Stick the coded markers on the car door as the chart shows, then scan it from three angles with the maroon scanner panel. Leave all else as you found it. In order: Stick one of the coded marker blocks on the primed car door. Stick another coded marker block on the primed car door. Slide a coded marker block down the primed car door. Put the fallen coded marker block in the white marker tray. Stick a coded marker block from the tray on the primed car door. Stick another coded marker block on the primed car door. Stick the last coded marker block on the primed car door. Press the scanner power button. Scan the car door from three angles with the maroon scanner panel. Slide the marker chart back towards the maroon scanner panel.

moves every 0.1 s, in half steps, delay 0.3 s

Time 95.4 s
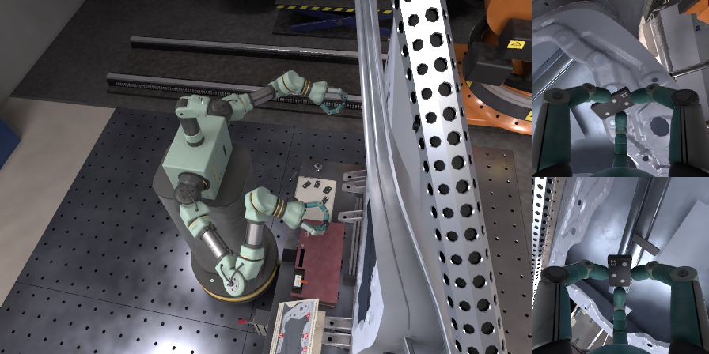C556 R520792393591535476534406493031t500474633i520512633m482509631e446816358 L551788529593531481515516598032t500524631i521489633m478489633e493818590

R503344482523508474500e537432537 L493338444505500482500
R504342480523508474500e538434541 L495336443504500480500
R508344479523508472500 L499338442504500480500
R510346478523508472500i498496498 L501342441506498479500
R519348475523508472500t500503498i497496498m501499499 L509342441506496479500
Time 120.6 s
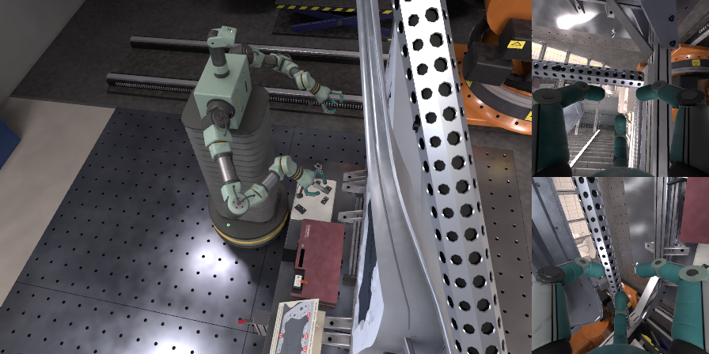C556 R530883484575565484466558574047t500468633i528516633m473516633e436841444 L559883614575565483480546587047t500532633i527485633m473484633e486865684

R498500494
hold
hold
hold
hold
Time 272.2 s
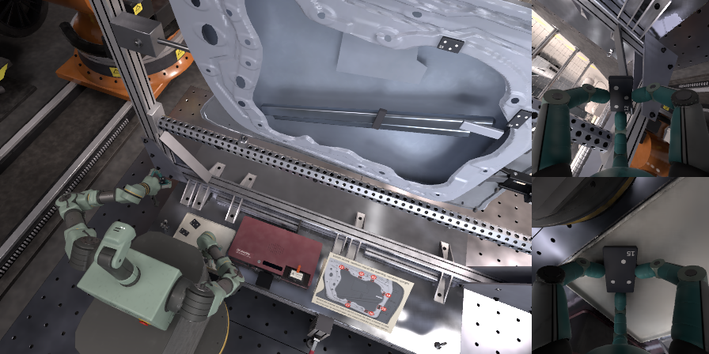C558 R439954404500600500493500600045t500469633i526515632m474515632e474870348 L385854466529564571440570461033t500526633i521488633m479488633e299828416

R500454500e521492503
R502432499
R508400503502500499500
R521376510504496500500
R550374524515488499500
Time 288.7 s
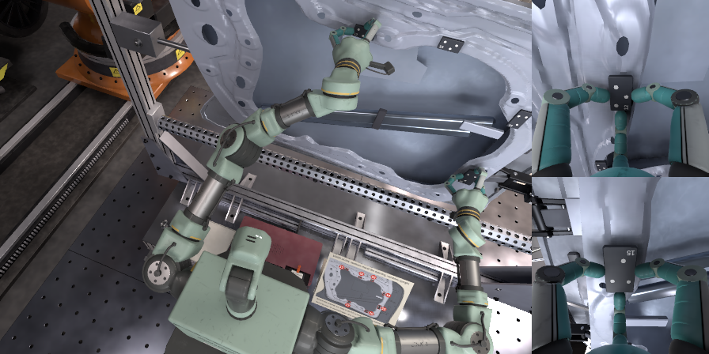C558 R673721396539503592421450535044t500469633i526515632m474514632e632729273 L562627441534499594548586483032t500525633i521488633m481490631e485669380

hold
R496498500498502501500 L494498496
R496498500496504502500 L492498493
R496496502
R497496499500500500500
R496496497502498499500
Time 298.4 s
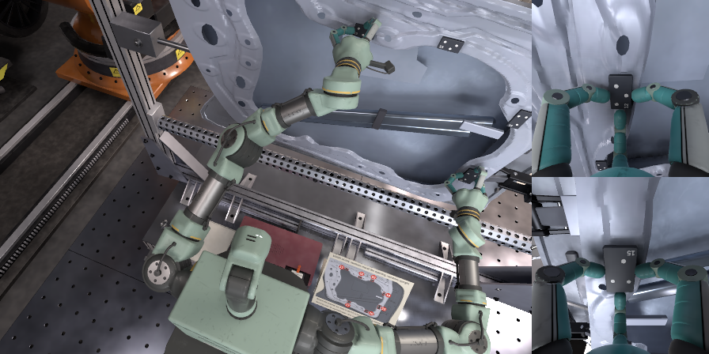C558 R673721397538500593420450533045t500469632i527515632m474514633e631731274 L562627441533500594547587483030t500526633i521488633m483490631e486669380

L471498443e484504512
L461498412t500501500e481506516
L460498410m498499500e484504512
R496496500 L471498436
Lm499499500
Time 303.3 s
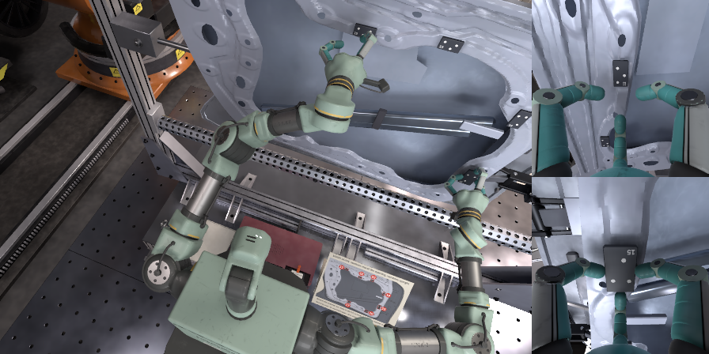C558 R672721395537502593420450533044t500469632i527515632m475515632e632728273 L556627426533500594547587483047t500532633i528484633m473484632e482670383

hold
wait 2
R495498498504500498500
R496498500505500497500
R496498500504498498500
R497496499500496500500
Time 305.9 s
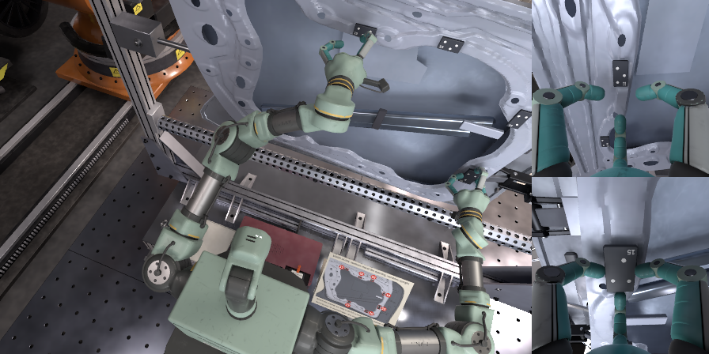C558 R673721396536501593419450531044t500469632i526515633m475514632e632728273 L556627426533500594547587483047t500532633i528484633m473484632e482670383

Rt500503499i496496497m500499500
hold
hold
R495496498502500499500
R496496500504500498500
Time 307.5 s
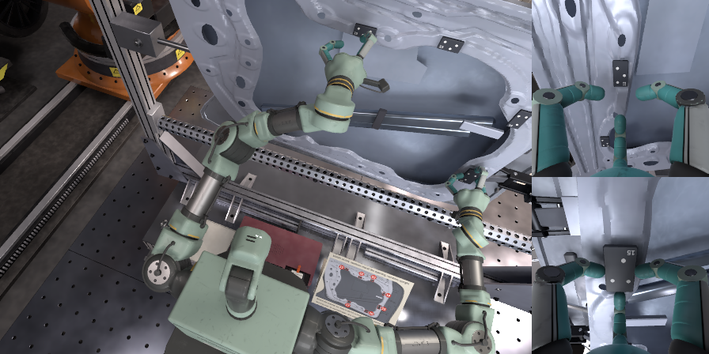C558 R673721396536502593419450532044t500469632i526515632m474514632e632727274 L556627426533500594547587483047t500532633i528484633m473484632e482670383

hold
hold
hold
R496496497
hold
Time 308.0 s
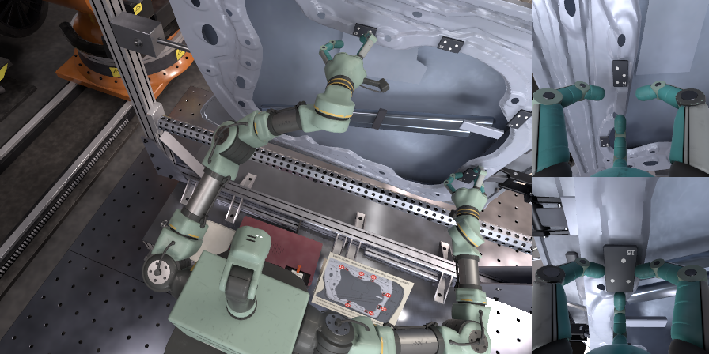C558 R673721397538501592420450534044t500469632i526515632m474514632e631730275 L556627426533500594547586483047t500532633i528484633m473484632e482670383

hold
R496496497502500499500
R498496496504500498500i497496498m501501500
R498496496502500499500
R497496499
R497494499498500501500
hold
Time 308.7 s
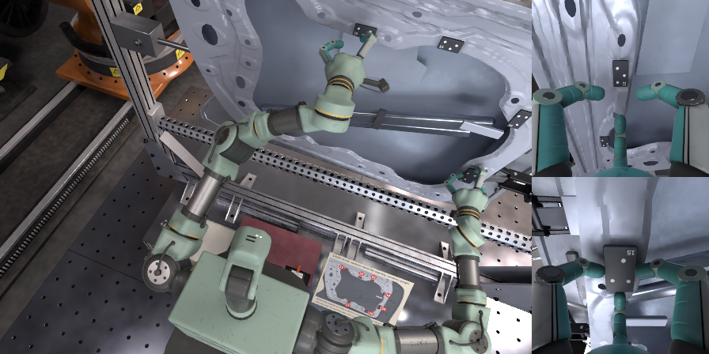C558 R673721397538500592420450533044t500469632i526515632m474514632e631730274 L556627426533500594547586483047t500532633i528484633m473484632e482670383

hold
hold
hold
hold
R495496498504500498500
R494496496505500497500
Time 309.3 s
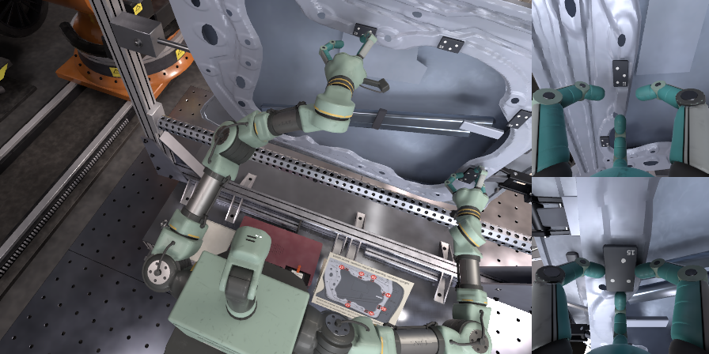C558 R673721397538501592420450534044t500469632i526515632m475515632e632729275 L556627426533500594547587483047t500532633i528484633m473484632e482670383

R492498497504500498500
R494498496500500500500
R495496498498500501500
hold
hold
hold
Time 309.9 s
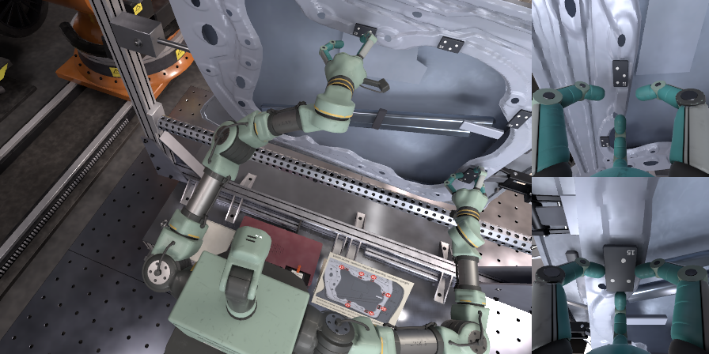C558 R673721397538499592420450533044t500469632i526515632m475515632e631731274 L556627426533500594547587483047t500532633i528484633m473484632e482670383

hold
R497496499
R497496504
R498496505
R497498508
R498498505t500504498m500499500
Ri497497499m503498499
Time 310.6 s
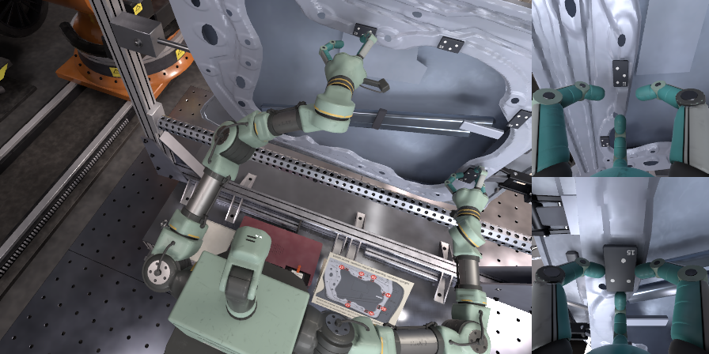C558 R673721397538500592420450533044t500469632i526515632m475515632e631730275 L556627426533500594547587483047t500532633i528484633m473484632e482670383

hold
Rt500503499m502499499 L496498500
hold
hold
R495498498
R493498495
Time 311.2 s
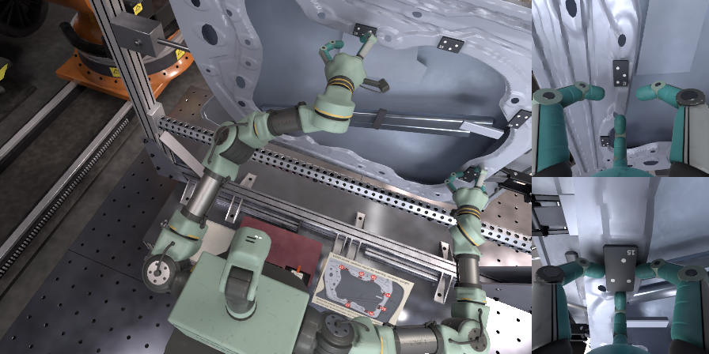C558 R673721398538500592420450533044t500469632i526515632m475514632e631730276 L556627426533500594547586483047t500532633i528484633m473484632e482670383

hold
hold
R495496494
hold
hold
hold
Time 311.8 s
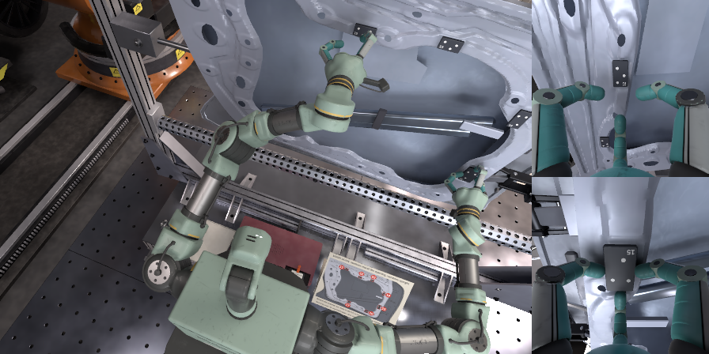C558 R673721398538500592420450533043t500469633i526515632m476514632e631730275 L556627427533500594547587483047t500532633i528484633m473484632e482670383

R495496498t500502499i499498499m500499500
Rt500499500i499500500m499500500
Rt500498502i501501500m498501500
R494498492t500498503i502501501m498502500
R488498477t500499501i503502502m496503502
R480498456
R467496425m497501502
R460496406m499501501
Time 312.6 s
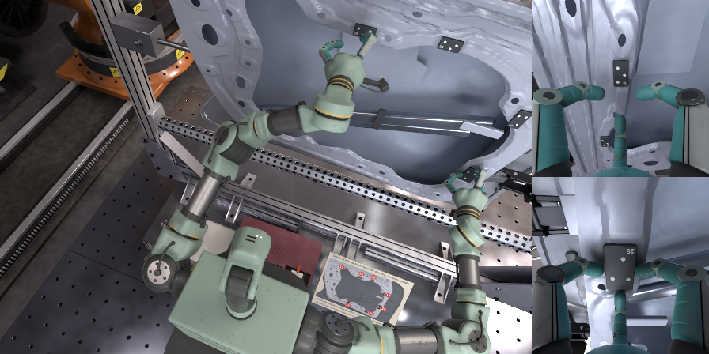C558 R673721397538500592420450533047t500467635i527516633m474515632e631730275 L556627426533500594547586483047t500532633i528484633m473484632e482670383

R465494421t500499500
R478494455
R488496486
hold
hold
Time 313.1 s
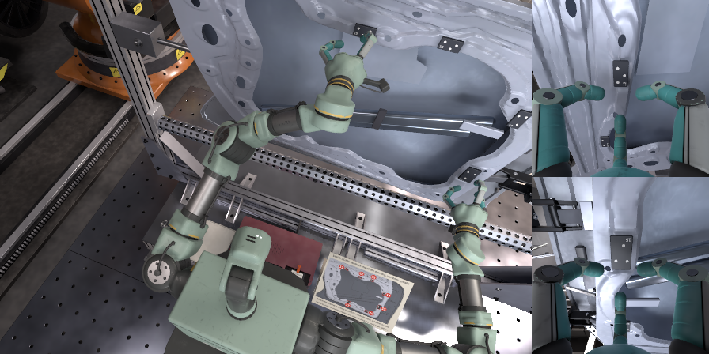C558 R667721383538500592420450533050t500467634i529517634m472517634e631729260 L556627426533500594547587483047t500532633i528484633m473484632e482670383

hold
R478518487498500510500e499494489 L459536485497500504500
R456538475495500518500 L420576475494500510500
R440558469493500526500 L388616477492498515500
R433564473492500529500 L380630488493498517500e435602572
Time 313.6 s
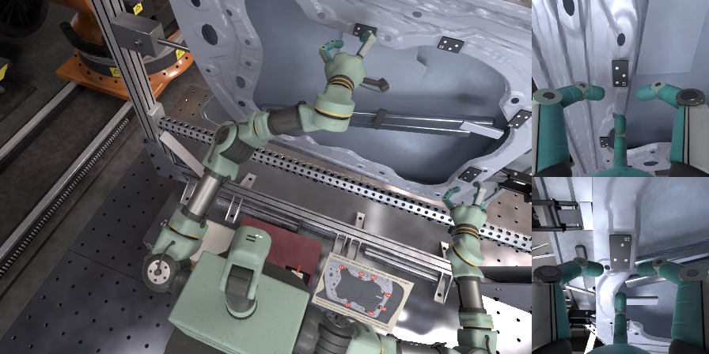C558 R667721382538500592420450533051t500466634i529517634m472517634e631728259 L556627427533501594547587483047t500532633i528484633m473484632e482670383

R435566481492502533500 L389636502492496520500
R438570488492502533500 L397640509493496521500
R439572495493502535500 L406644513492498524500e409580545
R442572500492502533500 L411646515494498523500e378550538
R439572503491504536500 L412650517492498524500e369538529
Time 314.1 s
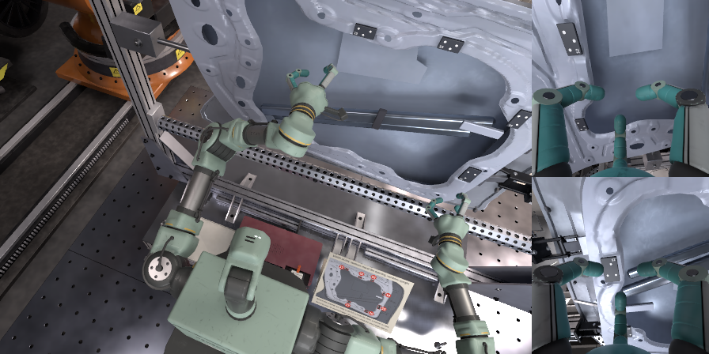C558 R656734378538512592431437536051t500466634i529517634m472517634e630726253 L535651424533508594538590479047t500532633i528484633m473484632e470687396

R436570507490506534500 L413652519492500524500e384560522
R436568510490506534500 L416654520491502527500e401586516
R435570512490506534500e500536522 L423656520492504529500e411604511
R438568515490508534500e493554539 L428654522492504529500
R437566518490510534500 L433656522493504530500
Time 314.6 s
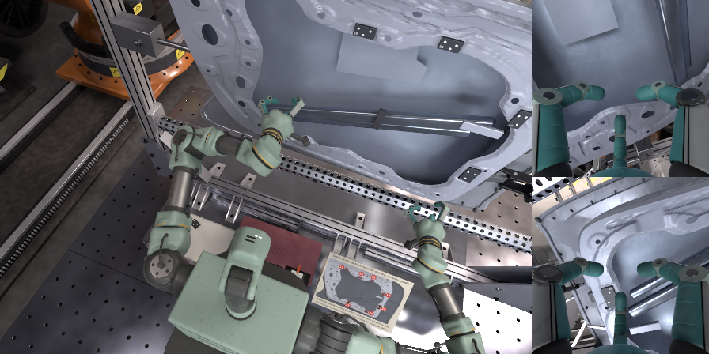C558 R644750378535526590450425542051t500466634i529517634m472517634e629731254 L518682428530517594522594475047t500532633i528484633m473484632e447700404

R436566520492512533500 L435656521491506531500
R435564521492512533500 L437658522492508533500
R434562524492512533500 L440658523492510533500
R432560525490514534500 L445658523490512534500
R429560524490516534500 L450658525489516537500
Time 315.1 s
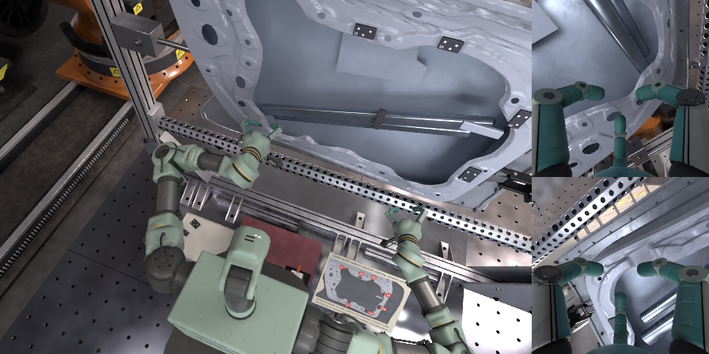C558 R631765382533540585472418550051t500466634i529517634m472517634e628742262 L504715433528529592501595470047t500532633i528484633m473484632e428721404

R428558520492516533500 L453660528489518537500
R424552509494518532500 L455660527488520539500
R422548496494518532500 L454662520487524540500
R419542485495520530500 L454658503486526543500e442518469
R415540477495520530500 L447652479483530542500
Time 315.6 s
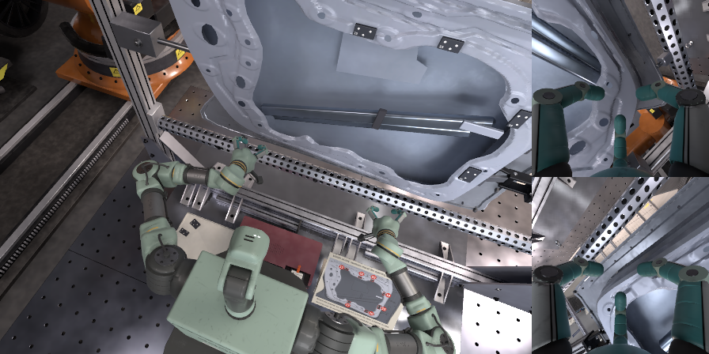C558 R617778387530553579498417556051t500466634i529517634m472517634e623755273 L493749438528542586474590465047t500532633i528484633m473484632e410737397

R413534474496522529500 L441638444484530539500
R418530474497522526500 L438618421484528535500
R441520480498516519500 L454578429487520524500
hold
Re499500507 L493508486
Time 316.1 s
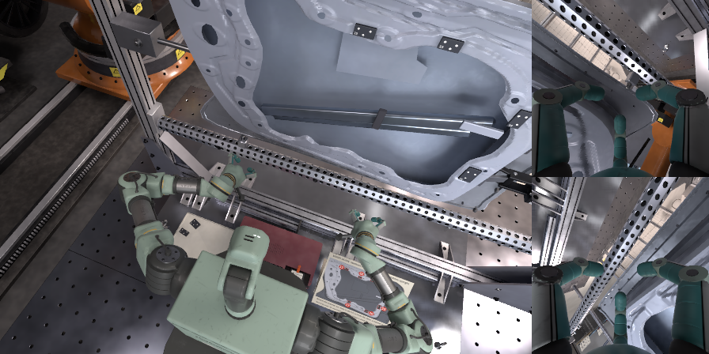C558 R600788384528562573524422558051t500466634i529517634m472517634e615768280 L483782436529559575442573465047t500532633i528484633m473484632e397742389

hold
hold
hold
L499496498
hold
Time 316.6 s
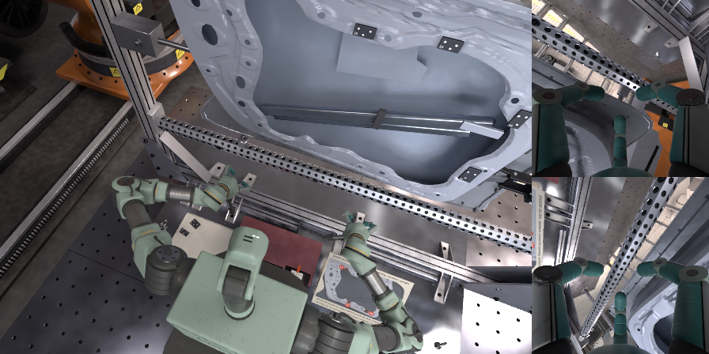C558 R595790382528564571531424556051t500466634i529517634m472517634e611773282 L478790429529565571434567466047t500532633i528484633m473484632e392743385

R500496496 L502496499
L504496500
hold
hold
hold
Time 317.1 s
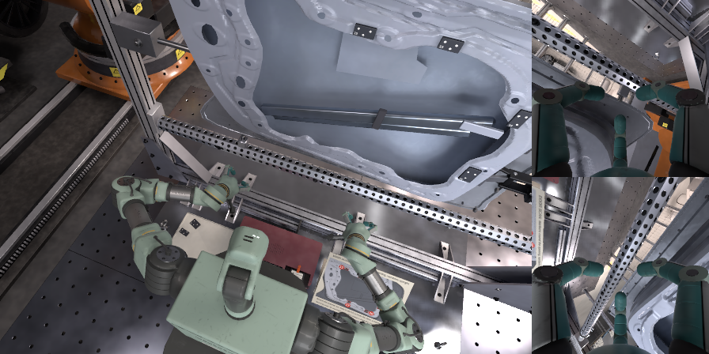C558 R595790382528564571531424557051t500466634i529517634m472517634e611772282 L479789429529565571434567465047t500532633i528484633m473484632e392743385

hold
B500501500
R499498498 B500506501
B501514502
B501523504
B502532506
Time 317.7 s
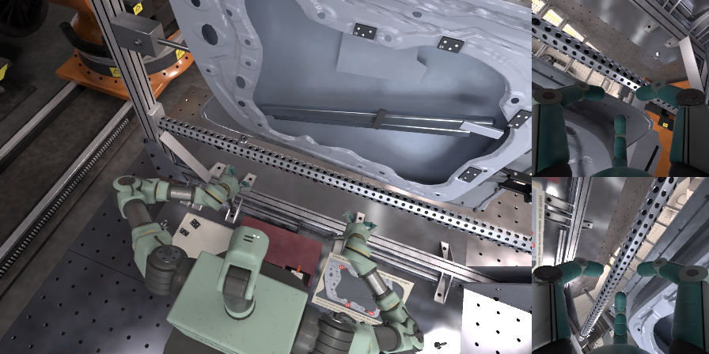C558 R594790382528564571532424557051t500466634i529517634m472517634e611772282 L479789429528565571434567465047t500532633i528484633m473484632e392743386

B502540507
B503548508
B502554509
B503559510
B503564511
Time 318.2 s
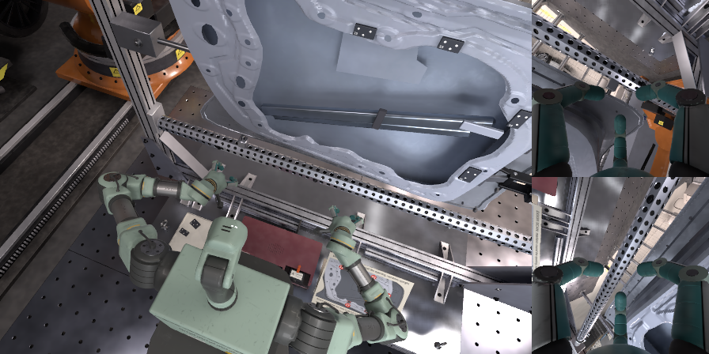C558 R580790390527564572530424557051t500466634i529517634m472517634e600773289 L464789435527565571435567464047t500532633i528484633m473484632e379743389

B503568512
B503571513
B503572513
B503573512
B503572512
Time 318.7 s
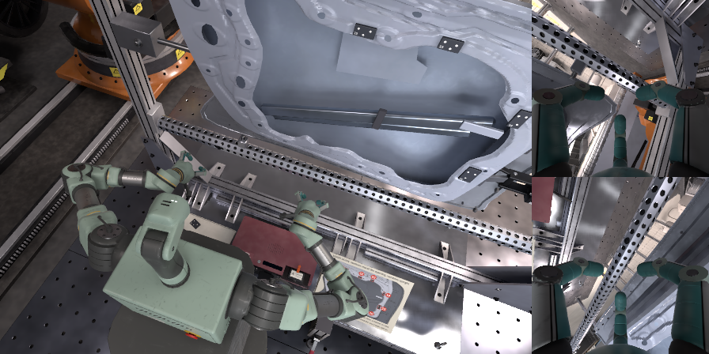C558 R548790406524564573528424558051t500466634i529517634m472517634e573772305 L430789446525565572436567462047t500532633i528484633m473484632e349743398

B503570512
B503566512
B503562511
L503496496 B503557510
B502552509
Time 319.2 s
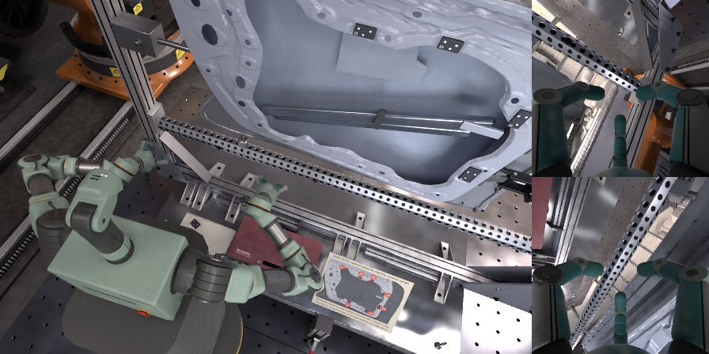C558 R509790423521564573526424559051t500466634i529517634m472517634e539772323 L390789458522565573438567459047t500532633i528484633m473484632e312743406

B502545508
B502537506
B502529505
B501520503
B500511502
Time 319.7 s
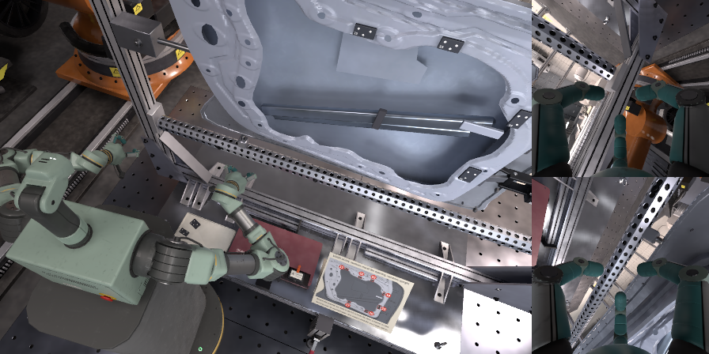C558 R481790434519564574524424560051t500466634i529517634m472517634e513772336 L360790466519565574439567457047t500532633i528484633m473484632e282743411

hold
hold
hold
hold
hold
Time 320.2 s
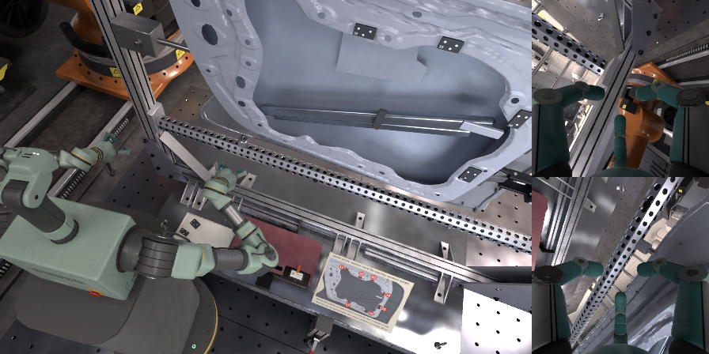C558 R474790437518564574523424560051t500466634i529517634m472517634e504772339 L353789468519565574440567457047t500532633i528484633m473484632e273743413

L497498499
R499500498 L499500498
R501506497e499510503 L501506497e503510501
R503516496e499518503 L503514496e501518502
R501524497e499530503 L501524497e501528502
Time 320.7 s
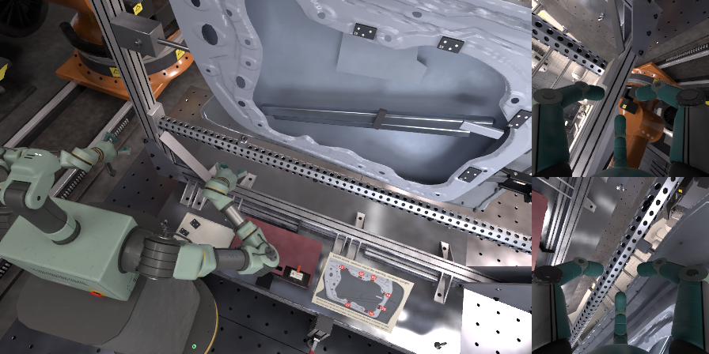C558 R474790437518564574523424560051t500466634i529517634m472517634e504772340 L353789468519565574440567457047t500532633i528484633m473484632e273743413

R499532498e500536504 L501532497e501536502
R499540498e500544504 L499540498e501544502
R499548498e500552504 L499548498e501552502
R501556497e499558503 L499556498e501558502
R501562497e498562501 L499562498e503562501
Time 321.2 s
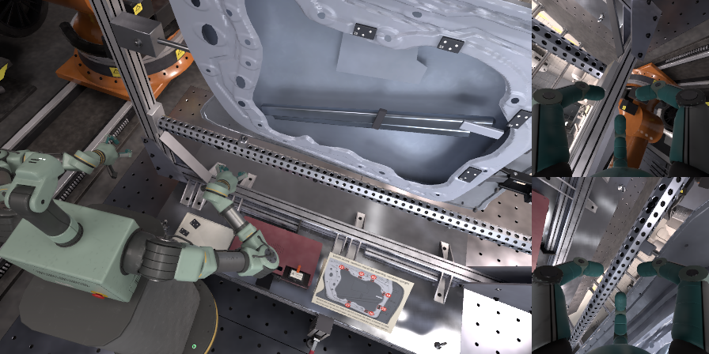C558 R474795437518564574523424560051t500466634i529517634m472517634e504776340 L353794467519565574440567457047t500532633i528484633m473484632e273747413

R501566497e497562499 L499566498e502564499
R499564498e497562499 L501564497e502564499
R499558498e498558501 L501556497e503560501
R499552498e499556503 L501550497e503556501
R499550498e499554503 L499550498e501554502
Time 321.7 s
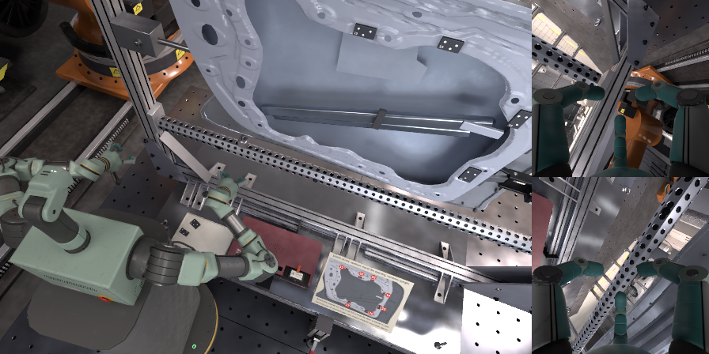C558 R474808437518564574523424560051t500466634i529517634m472517634e504788339 L353807468519565574440567457047t500532633i528484633m473484632e273759413

R499550498e499554503 L499552498e501554502
R499550498e499554503 L499550498e501552502
R499552498e499554503 L499552498e501554502
R499550498e499554503 L499548498e501552502
R501548497e499554503 L501548497e501552502
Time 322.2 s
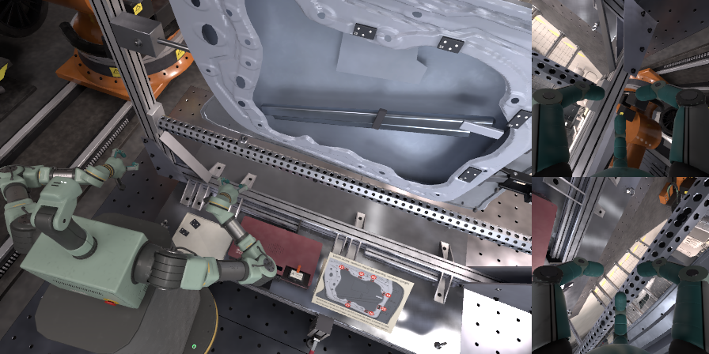C558 R474819437518564574523424560051t500466634i529517634m472517634e504800339 L353819467519565574440567457047t500532633i528484633m473484632e273771413

R501550497e499554503 L501550497e503554501
R499550498e499554503 L501550497e503554501
R499552498e499552503 L499552498e503554501
R499550498e499552503 L499550498e501552502
R499548498e499552503 L499550498e501552502
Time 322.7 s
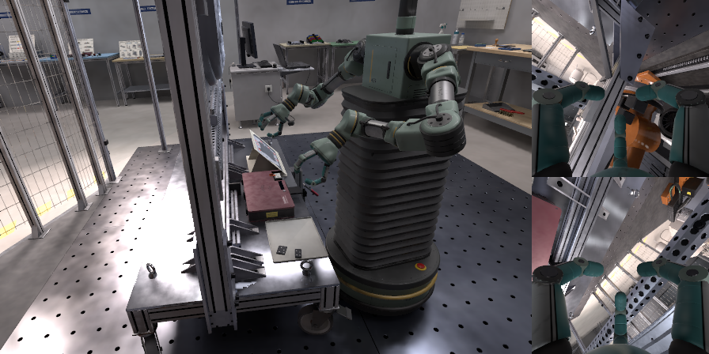C526 R492617607426564481436424492051t500466634i529517634m472517634e564597679 L523616486426565481567567467047t500532633i528484633m473484632e608568441

R502548502e498552498 L502548500e498552500
R502548500e498552498 L502548502e498552500
R502548500e498552498 L502548502e498552500
R502548500e498552498 L502548502e498552500
R502548500e498552498 L500548500e498552500
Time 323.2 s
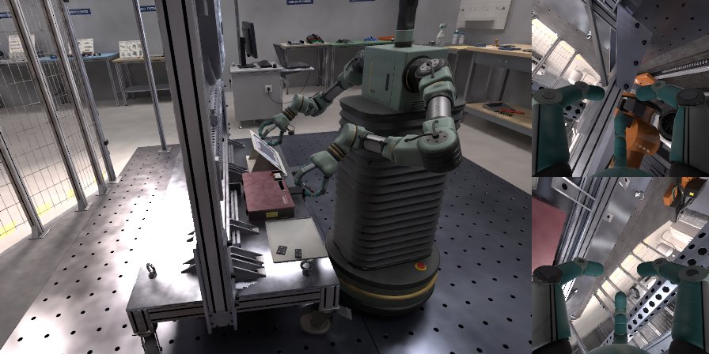C526 R492627607426564481436424492051t500466634i529517634m472517634e564608679 L523627486426565481567567467047t500532633i528484633m473484632e608579441

R502552500e498554498 L500550500e498554500
R502550500e498554498 L500550500e498554500
R502554502e498554498 L502554500e498556500
R500554502e498556498 L502554502e498556500
R500554502e498556498 L502554502e498558500
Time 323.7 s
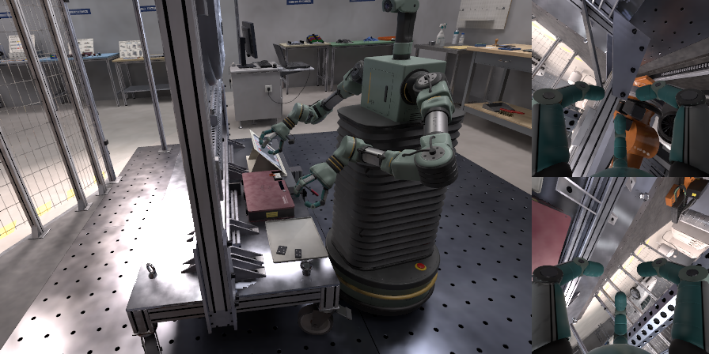C526 R493639607426564481436424492051t500466634i529517634m472517634e564621679 L522639486426565481567567467047t500532633i528484633m473484632e608592441

R502554500e498558498 L502554500e498556500
R502556500e500558498 L502556500e500558500
R502554500e498556498 L502554500e500556500
R502552500e498556498 L502552500e498556500
R502552500e498556498 L502552502e498556500
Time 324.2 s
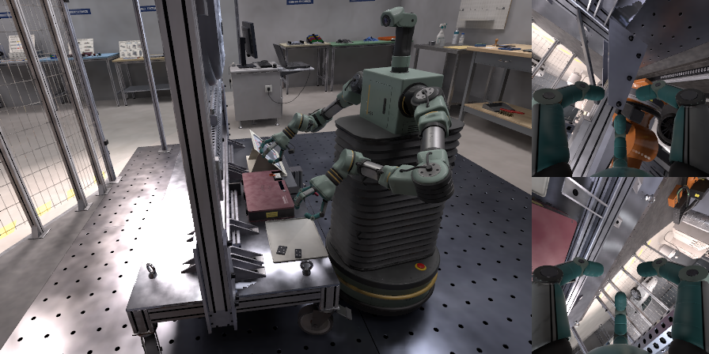C526 R492650607426564481436424492051t500466634i529517634m472517634e564630679 L523650486426565481567567467047t500532633i528484633m473484632e608601441

R502552500e498556498 L502552502e498556500
R500554500e500556498 L502554500e498558502
R500552500e498554498 L500552500e498556500
R502552500e498556498 L500552500e498556500
R502550500e498556498 L500550500e498554500
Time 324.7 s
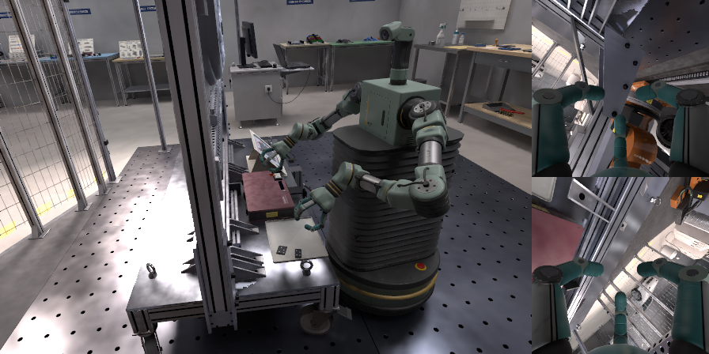C526 R493661607426564481436424492051t500466634i529517634m472517634e564642679 L523661486426565481567567467047t500532633i528484633m473484632e608613441

R502546502e496554498 L502546502e498552500
R502538502e494550498 L502538502e498548498
R502530502e494540498 L502530500e498538500
R502522500e496528498 L502522500e498528500
R500512500e498514498 L502512500
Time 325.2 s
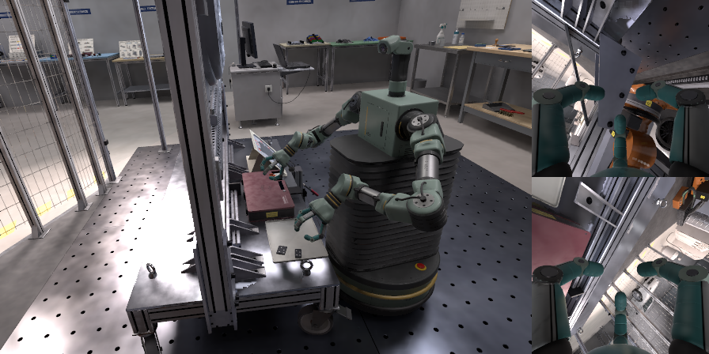C526 R493672607426564481436424492051t500466634i529517634m472517634e564653679 L523672486426565481567567467047t500532633i528484633m473484632e608624441

hold
hold
hold
hold
R502510500e500512498 L500508500e498512500
R502524500e498528498 L500524500e498528500
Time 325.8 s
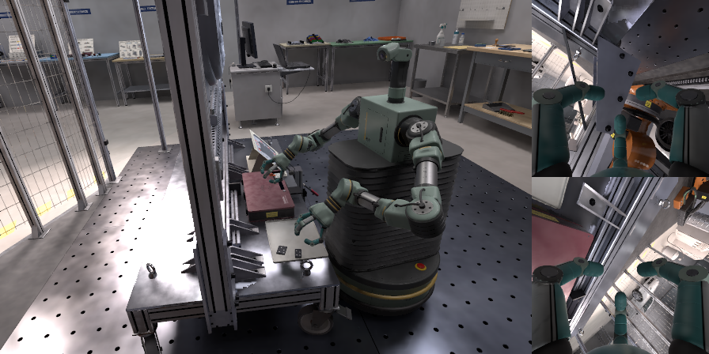C526 R492676607426564481436424492051t500466634i529517634m472517634e563659679 L523676486426565481567567467047t500532633i528484633m473484632e608630441

R502542500e498546498 L502542500e498546500
R502550500e498554498 L502552500e498554500
R502546500e498550498 L502546500e500550500
R502530500e498534498 L502530500
hold
hold
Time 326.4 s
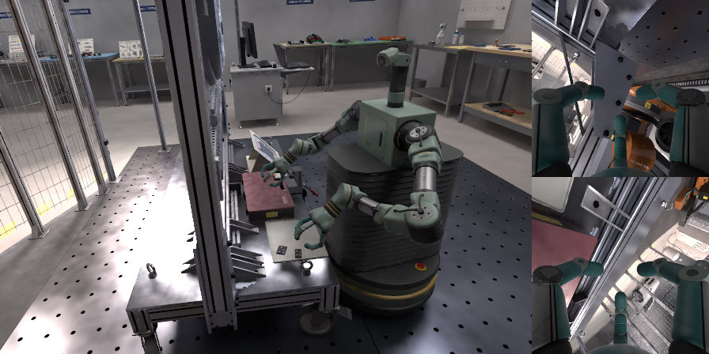C526 R493682607426564481436424492051t500466634i529517634m472517634e564665679 L523682486426565481567567467047t500532633i528484633m473484632e608636441

hold
hold
hold
hold
L493536532506502484500
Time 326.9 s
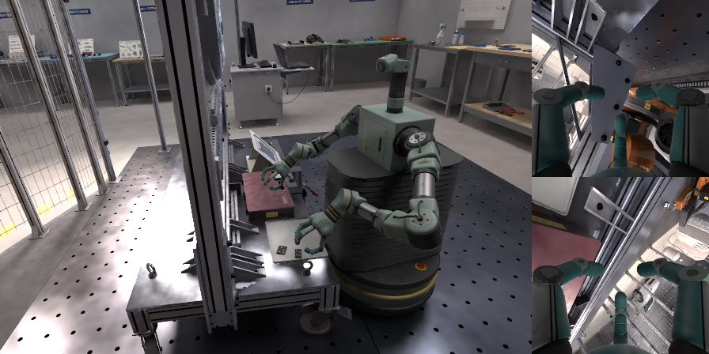C526 R493686607426564481436424492051t500466634i529517634m472517634e563669679 L523686486426565481567567467047t500532633i528484633m473484632e608640441

L488572562513504466500
L485600594518508451500
L487600606516512446500
L494590618514516444500e396520573
L498578624512520444500e393514581
L506566632508524442500e391508591
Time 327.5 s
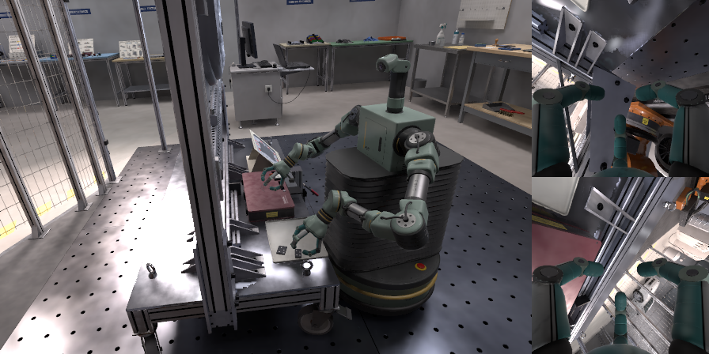C526 R493686607426564481436424492051t500466634i529517634m472517634e563669679 L521698496439578488577556469047t500532633i528484633m473484632e601643445

L510554634506526444500e393508603
L516540637502530444500
L518532629498532448500
L517542607495530458500
L514558578495524468500
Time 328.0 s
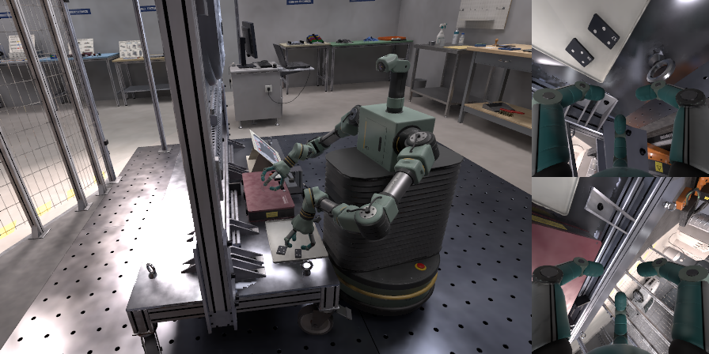C526 R493686607426564481436424492051t500466634i529517634m472517634e564669679 L522714522474596500588524459047t500532633i528484633m473484632e579647462

L509550546499514482500
L505530520
L504508506500502498500
hold
hold
